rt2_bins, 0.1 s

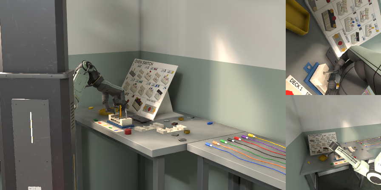R 474 -210 54, -33 -28 -90, 59 -80 3, 11, tips 22 34 129, 23 75 131, 8 53 80, -13 50 71. Base. Camera -1642 -491 545, 98 7 -19, 7 -100 0

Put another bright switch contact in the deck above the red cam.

0 127 128 126 128 128 128 255 128 128 128 128 128 128 128 128 128 128 128 128 128 128 128
